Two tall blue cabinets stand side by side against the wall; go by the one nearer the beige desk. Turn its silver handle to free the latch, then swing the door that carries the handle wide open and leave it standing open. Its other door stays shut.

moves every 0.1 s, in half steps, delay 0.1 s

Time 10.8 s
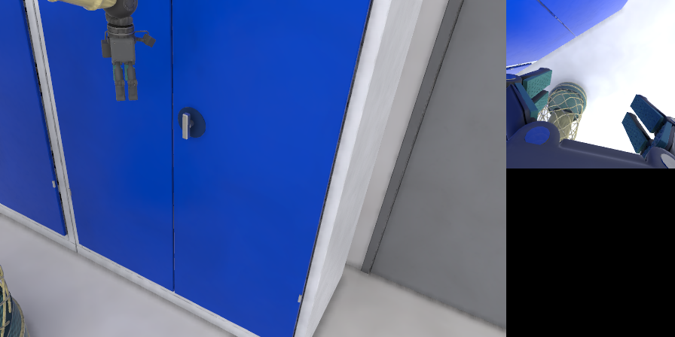C534 R425629522500600501531501405112e350537433

hold
R501506502503498496500
R505518506507496492500
R513532509513492485500
R518544511519488478500
R518550514521488475500
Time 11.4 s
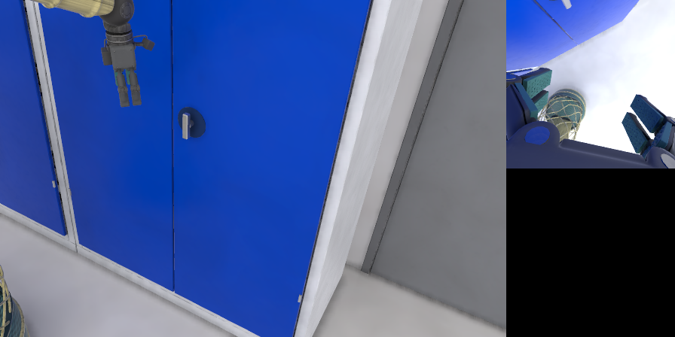C534 R427634524508599508535504406112e351538431

R517550517522488472500
R517546518522486472500e505512469
R517546518523486474500
R518546516523486474500
R518544516523488474500
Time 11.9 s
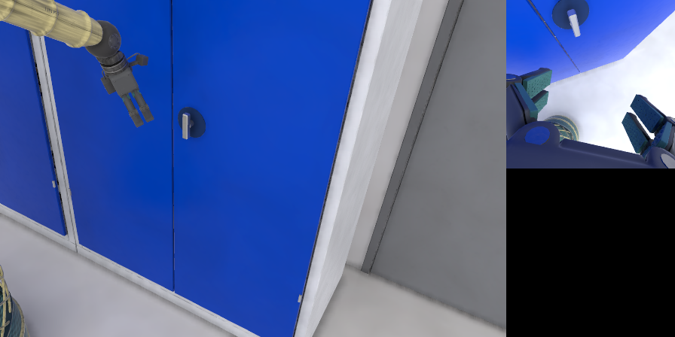C534 R432647528529591530549513414112e352541424

R517542518523488474500
R516540519522486472500
R517538518522488472500
R515534517522488476500
R511532519520488477500e479472635
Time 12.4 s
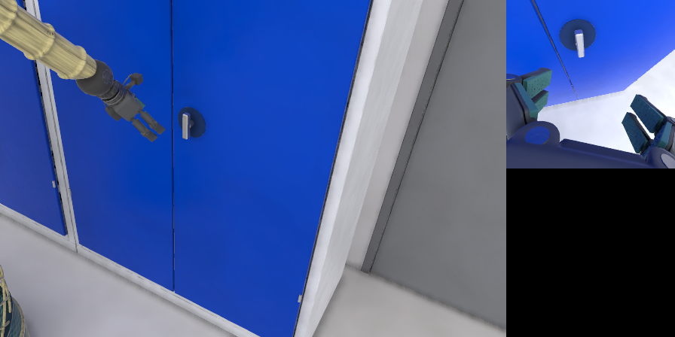C534 R437658533544573552562517423112e351537433

R517532517521488475500e489486642
R519532518520488473500
R519532518520488473500
R517530518522488472500
R516530519523488474500
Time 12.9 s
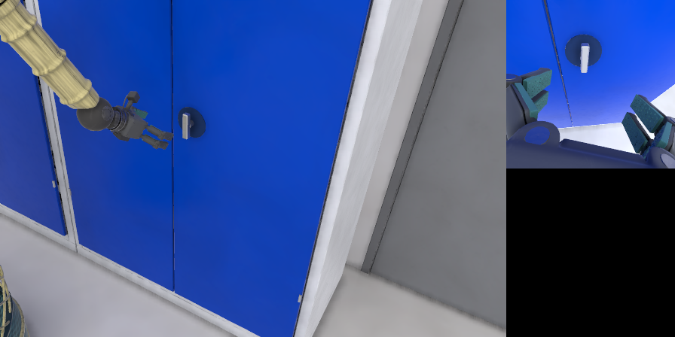C534 R441667538551550570575515435112e352537463

R516530521523488474500
R516528521522486472500
R516528521522486472500
R515526522523486474500
R514524520522488476500
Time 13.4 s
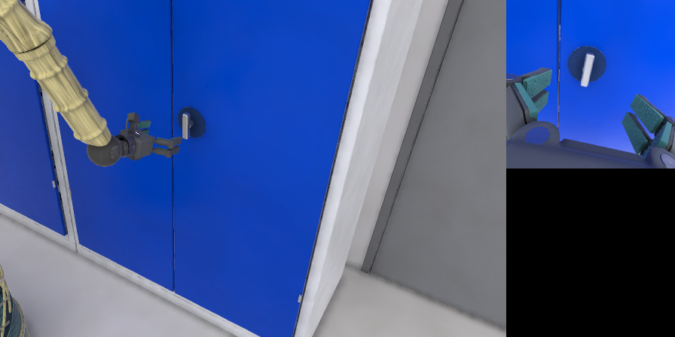C534 R445675544550521584585507447112e369553466

R510518517519490480500
R509514514514492482500
R504510509510494489500
R503506505507496492500
hold
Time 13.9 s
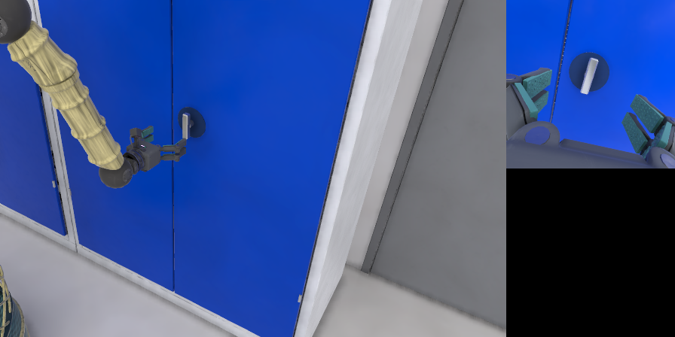C534 R448679547545502589589501455112e382568465

hold
R499498503
hold
hold
R508498516
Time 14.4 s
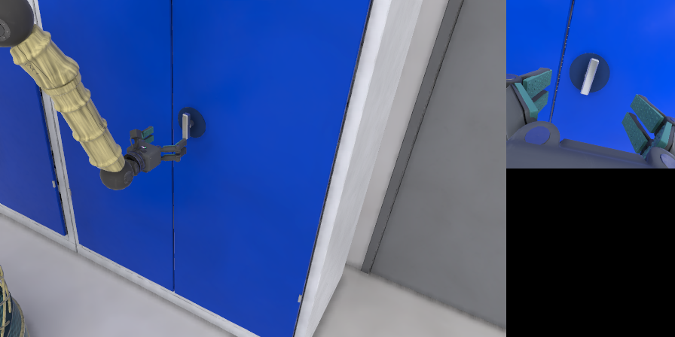C534 R448680548545500589589500455112e383569465

R514498535
R520498552
R526500561500500500480
R529498562
R529498562500502500460
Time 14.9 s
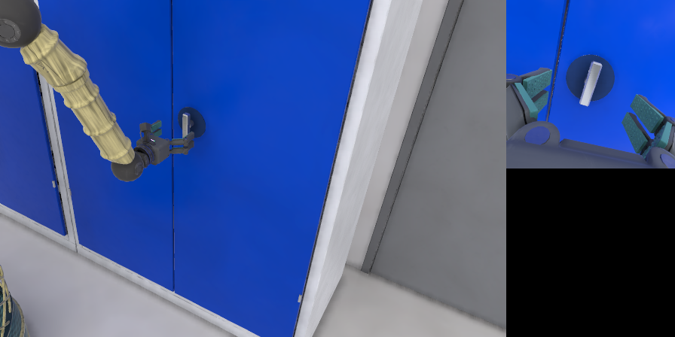C534 R453679560545500590590500455110e384572471

R524500553500502500463e501514539
R520500544500500500462
R514498531
R508498518
R503500507
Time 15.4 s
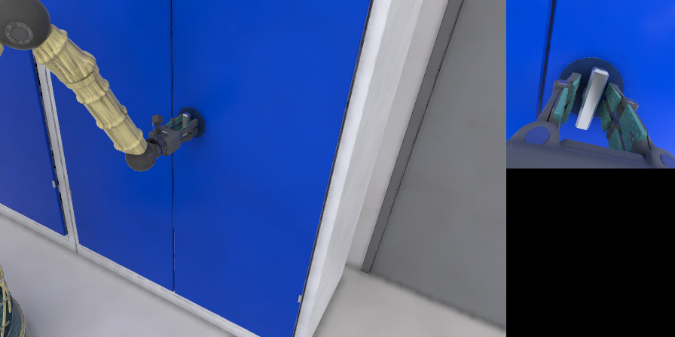C534 R459679572545500589589500455042e384576479

hold
R500500500
R500500500500500500460
R500500500500500500460
R498500501500500500460
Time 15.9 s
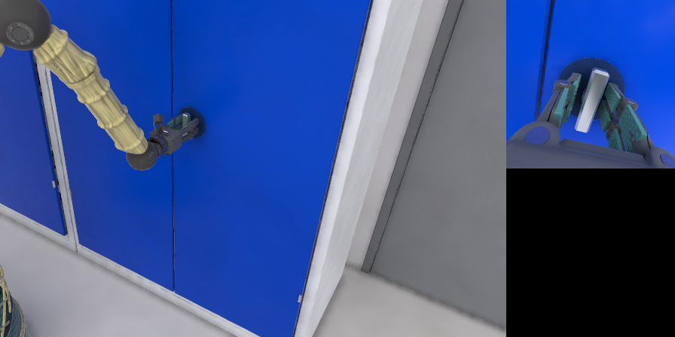C534 R459679572545500589589500455034e384576480

hold
hold
hold
R498496501504500509500
R498496501514500526500
R496498495520500537500
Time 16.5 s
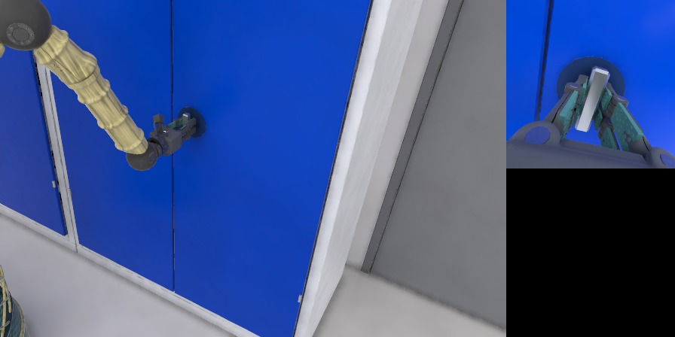C534 R459679572545500589589503455021e385576480

R491498486520498537500
R488498479519496535500
R485498472519494535500
R486498475523494544500
R492498488528498560500
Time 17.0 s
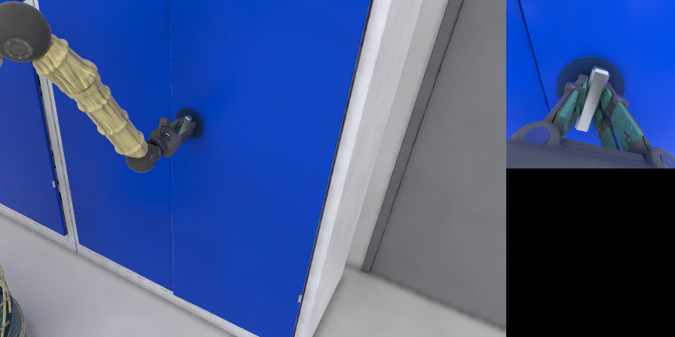C534 R458679569542500591584539461021e388578467

R496498500534502573500
R496498502539502583500
R495498498541502587500
R495500498537500580500
R490500489528498560500
